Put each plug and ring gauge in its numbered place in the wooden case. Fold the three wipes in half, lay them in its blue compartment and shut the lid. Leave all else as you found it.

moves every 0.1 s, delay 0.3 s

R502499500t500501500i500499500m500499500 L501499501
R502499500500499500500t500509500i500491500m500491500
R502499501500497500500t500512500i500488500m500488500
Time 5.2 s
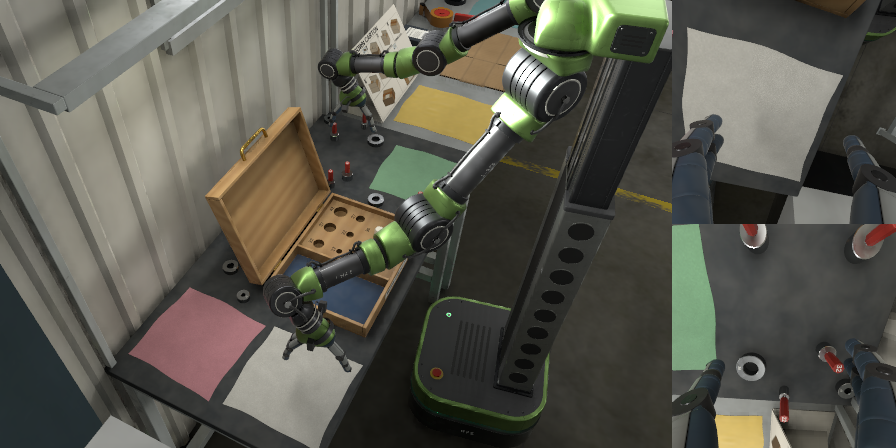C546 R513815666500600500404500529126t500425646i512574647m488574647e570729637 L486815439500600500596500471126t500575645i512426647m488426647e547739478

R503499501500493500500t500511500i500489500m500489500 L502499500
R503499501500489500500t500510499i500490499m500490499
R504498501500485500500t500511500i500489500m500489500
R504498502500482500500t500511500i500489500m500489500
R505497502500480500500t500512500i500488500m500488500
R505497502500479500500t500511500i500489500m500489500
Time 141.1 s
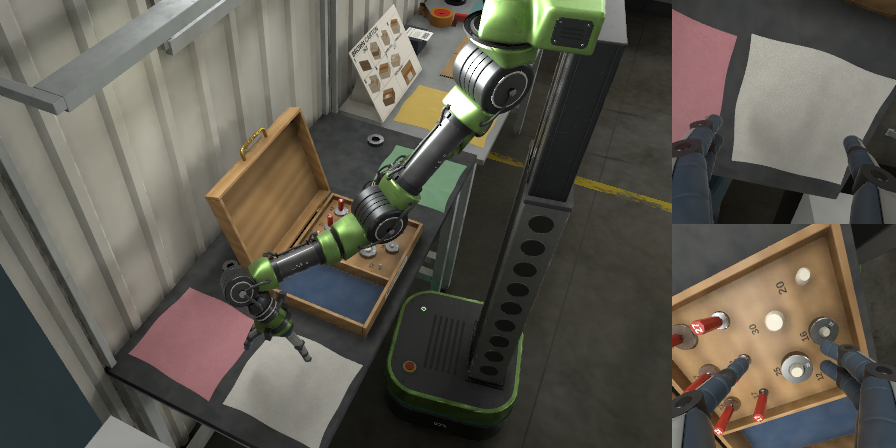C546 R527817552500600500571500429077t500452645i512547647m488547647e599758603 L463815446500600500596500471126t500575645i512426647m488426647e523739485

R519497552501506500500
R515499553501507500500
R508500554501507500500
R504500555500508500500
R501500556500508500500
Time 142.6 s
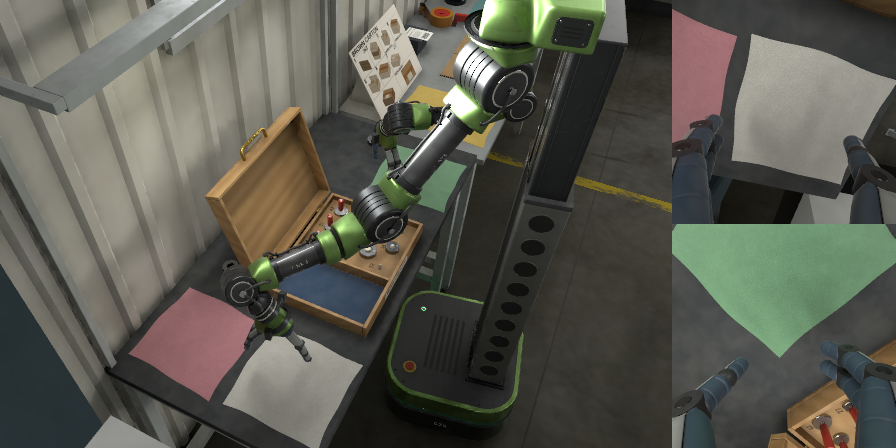C546 R537817619500600499545499411077t500452645i512547647m488547647e631757618 L463815446500600500596500471126t500575645i512426647m488426647e523739485

R498501556501508500500
R498501557501508500500
R498501557501507500500
R498501557501507500500
R498501556501508500500
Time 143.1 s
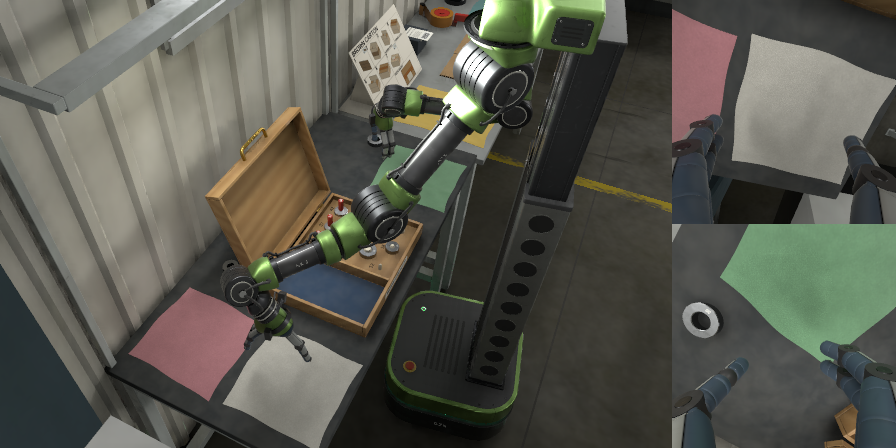C546 R536817643500600499534499406077t500452645i512547647m488547647e627758610 L463815446500600500596500471126t500575645i512426647m488426647e523739485

R498503551501507500500
R499507544501506500500
R499512532501504500500
R500517521501503500500
R501520511
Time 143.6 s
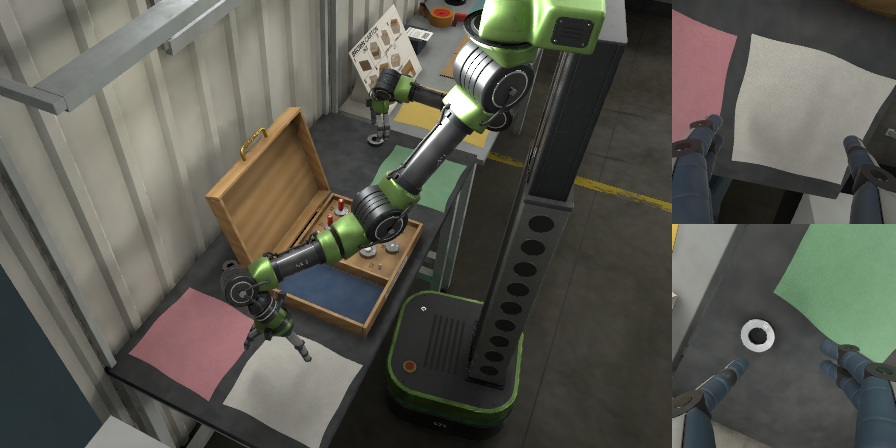C546 R535818668500600499523499403077t500452645i512547647m488547647e614759611 L463815446500600500596500471126t500575645i512426647m488426647e523739485

R501519505
R501516502
R501511501
R501506501
hold
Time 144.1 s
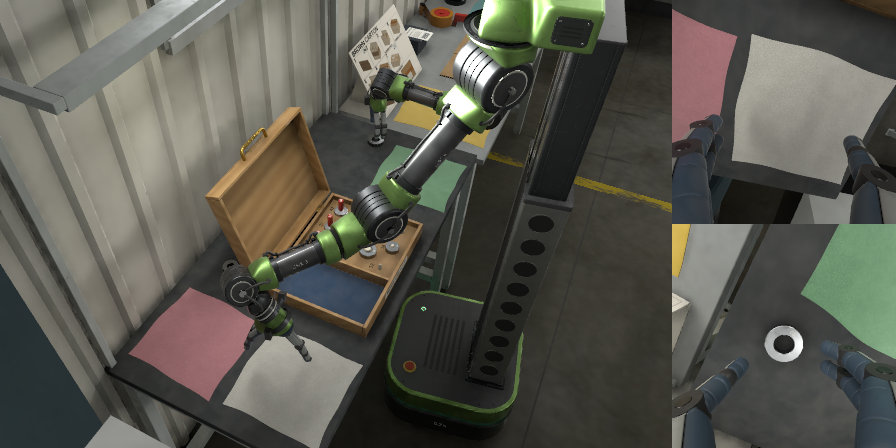C546 R534825675500600500519500402077t500452645i512547647m488547647e611759613 L463815446500600500596500471126t500575645i512426647m488426647e523739485

R501501500
hold
hold
hold
R501502500
R501505500
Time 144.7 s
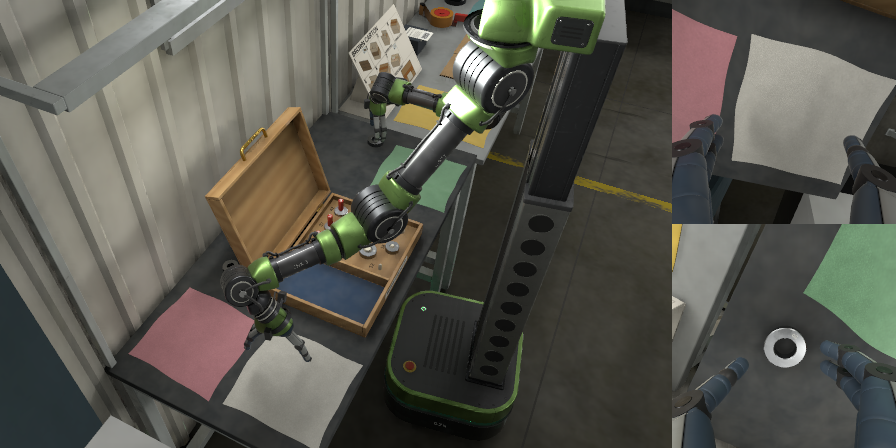C546 R534828675500600500519500402077t500452645i512547647m488547647e611759613 L463815446500600500596500471126t500575645i512426647m488426647e523739485

R501510500
R502514500
R502517500
R502517500500501501500
R501514501
R501511501
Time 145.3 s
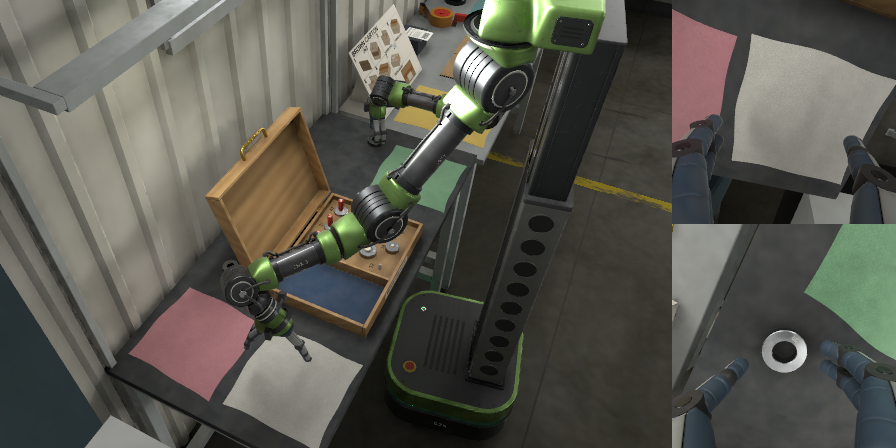C546 R534832675500600500519500402077t500452645i512547647m488547647e610759613 L463815446500600500596500471126t500575645i512426647m488426647e523739485

hold
hold
R501500500
hold
hold
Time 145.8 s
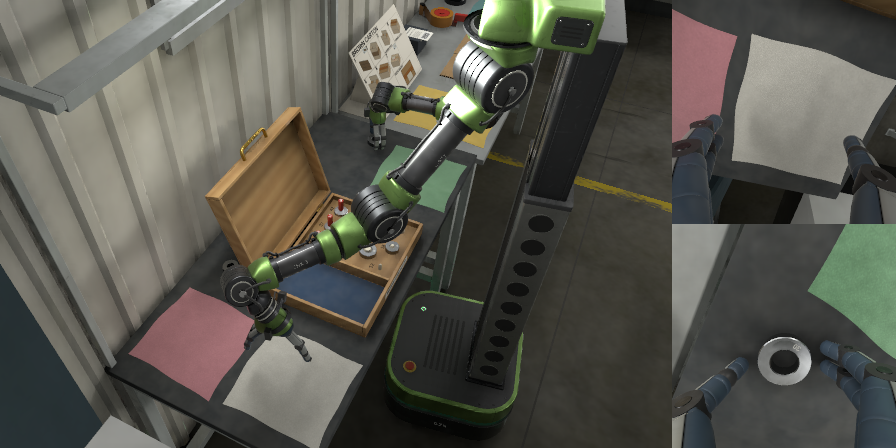C546 R535837675499600500519500402077t500452645i512547647m488547647e609759614 L463815446500600500596500471126t500575645i512426647m488426647e523739485

Rt500506500i500495500m500495500
hold
Ri500495500m500495500
Rt500505500i500495500m500495500
Rt500505500i500495500m500495500
Rt500505500i500495500m500495500
Rt500505500i500495500m500495500
Rt500505500i500495500m500495500
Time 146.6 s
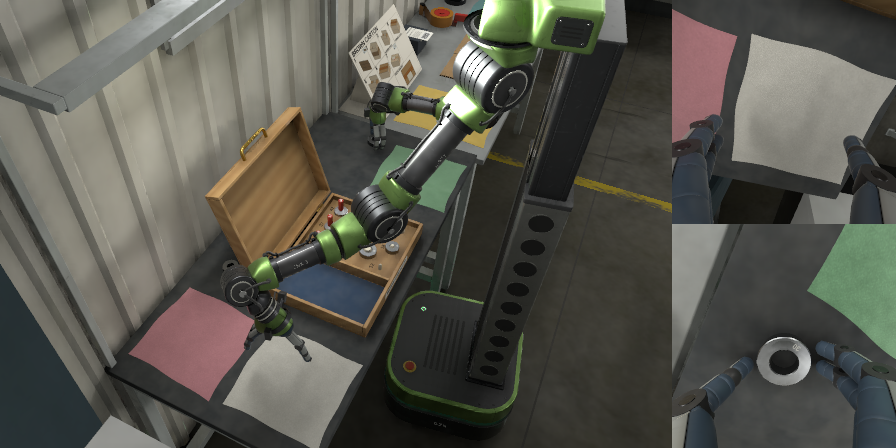C546 R535837675499600500519500402066t500458645i512542647m488542647e610759614 L463815446500600500596500471126t500575645i512426647m488426647e523739485

Rt500505500i500495500m500495500
Rt500499500i500495500m500495500
Rt500499500i500495500m500495500
Rt500501500i500499500m500499500
Rt500507499i500497499m500497499
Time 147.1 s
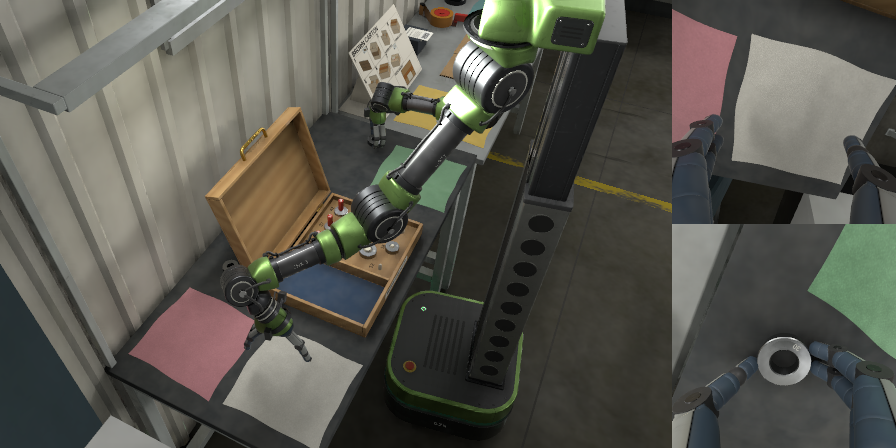C546 R535837675499600500519500402053t500465645i512535647m488535647e610759614 L463815446500600500596500471126t500575645i512426647m488426647e523739485

Rt500513498i500493499m500494499
Rt500515497i500490498m500491498
hold
Rt500514497i500489498m500490498
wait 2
R501496500
R501492500
R501485501
R501478501
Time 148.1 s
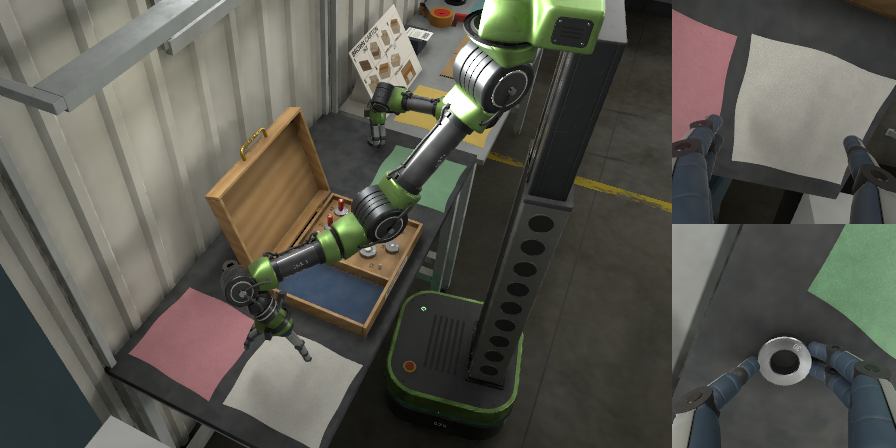C546 R535837675499600500519500402050t500466645i512534647m488532646e609759614 L463815446500600500596500471126t500575645i512426647m488426647e523739485

R501471500
R502466500
R502465498499499500500
R502466496
R502471488500497500500
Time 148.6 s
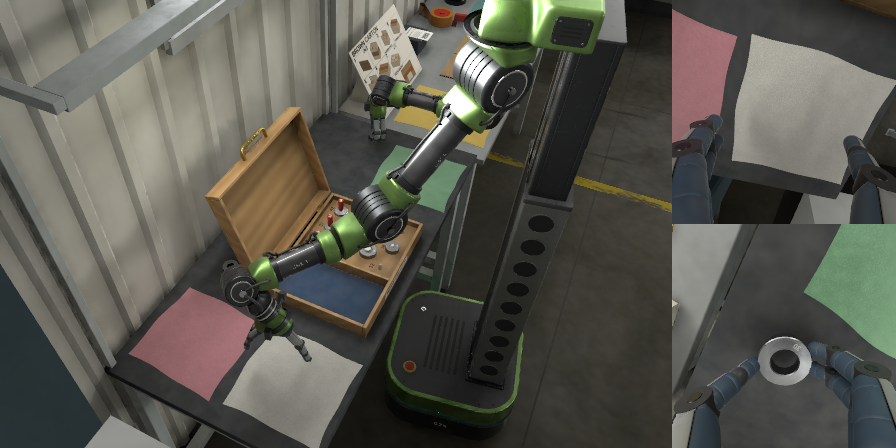C546 R535828675499600500519500402049t500466645i512534647m488532646e611759612 L463815446500600500596500471126t500575645i512426647m488426647e523739485

R503477478500494500500
R504485464500491500500
R506491454500489500500
R507495448500487500500
R507497445499486500500
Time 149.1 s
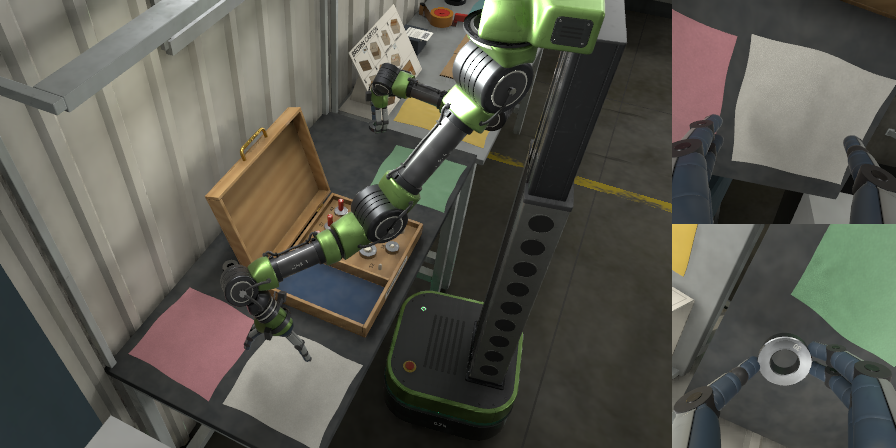C546 R535817670499600500523500403049t500466645i512534647m488532646e614759611 L463815446500600500596500471126t500575645i512426647m488426647e523739485

R507498444499486500500
R507499443499486500500
R507499443499486500500
R507499443499485500500
R507498443499485500500
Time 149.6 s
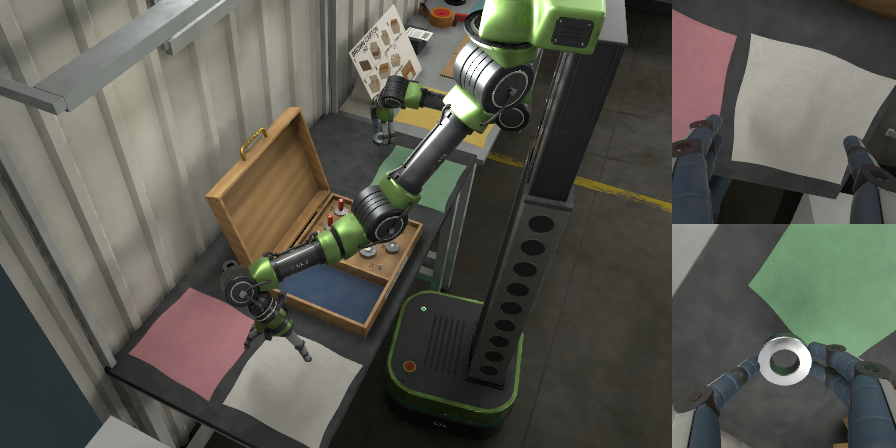C546 R537815648500600500541501409049t500466645i512534647m488532646e627757609 L463815446500600500596500471126t500575645i512426647m488426647e523739485

R506498443499486500500
R507499443499486500500
R506499443499486500500
R507498443499485500500
R507498443499486500500
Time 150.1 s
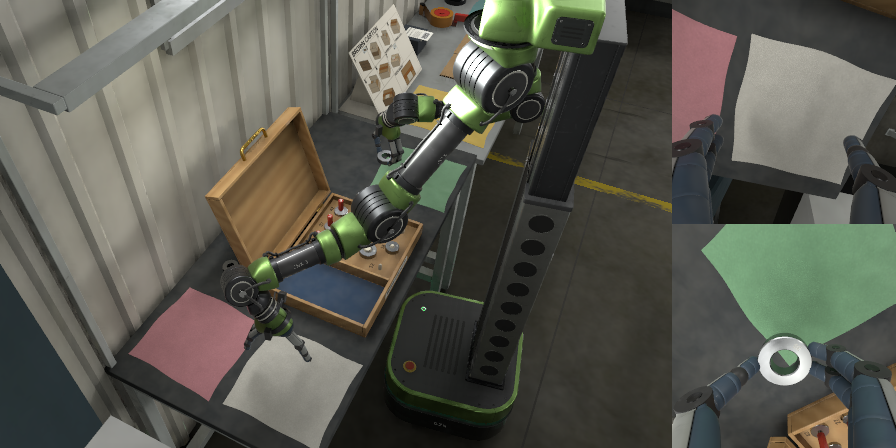C546 R540815623500600501559501419049t500466645i512534647m488532646e636755616 L463815446500600500596500471126t500575645i512426647m488426647e523739485

R506498443499486500500
R505499442498486500500
R501499442498486500500
R497499443499486500500
R491498445499486500500
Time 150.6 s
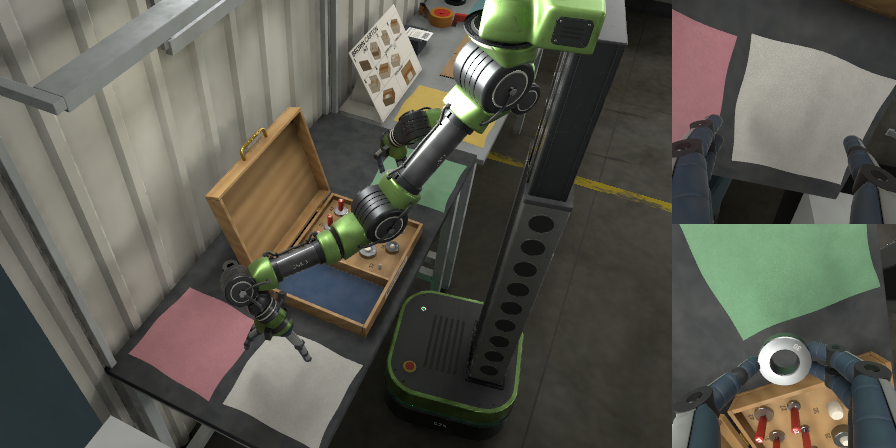C546 R542814597499600501576501435049t500466645i512534647m488532646e631756627 L463815446500600500596500471126t500575645i512426647m488426647e523739485

R486498446499487500500
R482499447499488500500
R480499448499488500500
R482502454499489500500
R485504462499491500500
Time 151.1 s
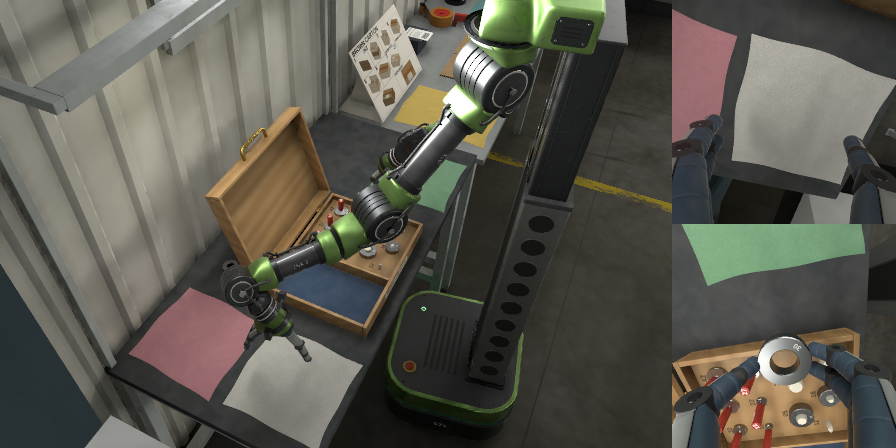C546 R538814573499600500587500451049t500466645i512534647m488532646e618759622 L463815446500600500596500471126t500575645i512426647m488426647e523739485

R490509474499494500500
R494513485499496500500
R498515493
R500515498
R501511500
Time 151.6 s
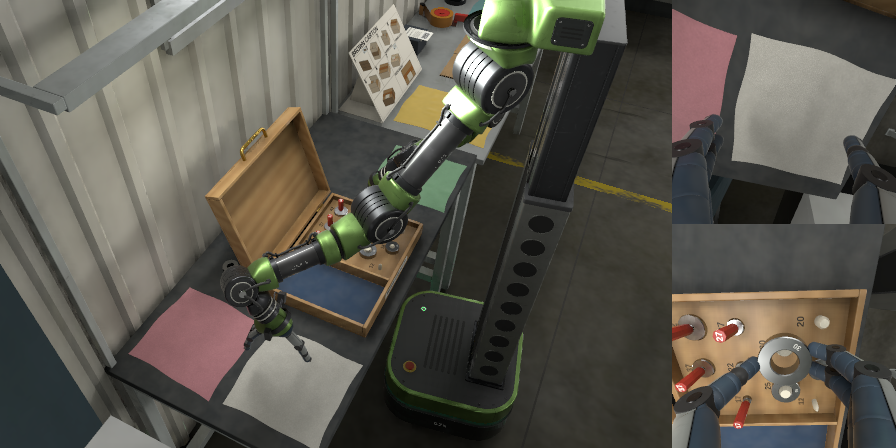C546 R531817559500600499592500462049t500466645i512534647m488532646e609759615 L462815446500600500596500471126t500575645i512426647m488426647e523739485

R501508501
hold
hold
hold
hold
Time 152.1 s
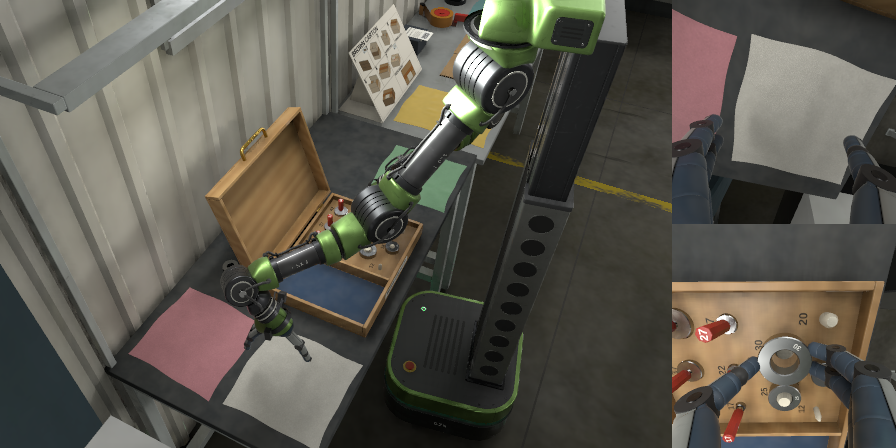C546 R531822557500600499593500463049t500466645i512534647m488532646e608759613 L463815446500600500596500471126t500575645i512426647m488426647e523739485

R502500501
R501502501
R501504501
R501506501
R501506500
R501506500
R501505500
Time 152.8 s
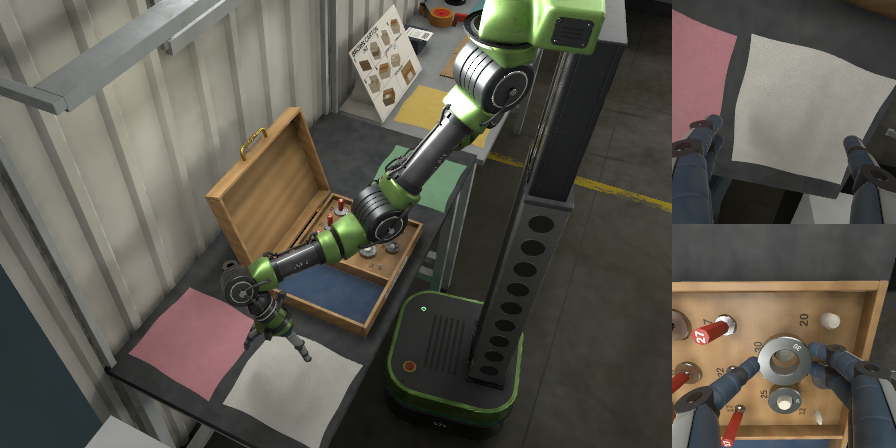C546 R531824558500600499593500463049t500466645i512534647m488532646e608759613 L463815446500600500596500471126t500575645i512426647m488426647e523739485

R501506501
R501505501
R501506501
R501506500
R501506500
